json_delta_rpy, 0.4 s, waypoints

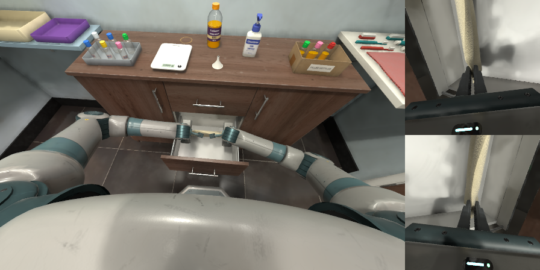R 574 -105 448, 53 -1 -85, 85 -1 53, 10. L 578 120 447, 52 -1 -85, -85 2 -52, 8. Base. Head 4 60. Camera 121 5 1210, 50 4 -87, 7 -100 0

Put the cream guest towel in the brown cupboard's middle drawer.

{"right": {"position": {"x": -47.6, "y": 1.3, "z": -41.8}, "rotation": {"roll": 0.3, "pitch": 8.9, "yaw": -0.2}, "grip": 0.05}, "left": {"position": {"x": -47.0, "y": 1.5, "z": -42.1}, "rotation": {"roll": 0.4, "pitch": 8.7, "yaw": 0.1}, "grip": 0.03}, "head": {"pan": 0.0, "tilt": -0.1}}
